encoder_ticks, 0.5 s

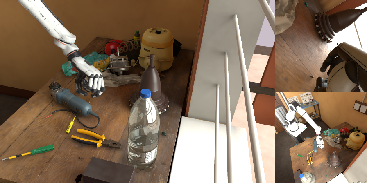R joints -16 41 107 -89 48 80, 647 6 797, -16 -41 -90, 94 -35 0, 6, tips 24 47 155, 25 87 157, 9 62 105, -14 58 93, -30 56 84. Torso joints 534. Base. Camera 711 -999 1511, 14 81 -56, 99 -15 3
1869,2511,3263,1037,2591,2955,6,24,47,155,25,87,157,9,62,105,-14,58,93,-30,56,84,534,0,0,2048

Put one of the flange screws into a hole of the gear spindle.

1873,2522,3279,987,2566,2992,5,24,47,155,25,87,156,9,62,105,-14,57,94,-30,56,84,534,0,0,2048
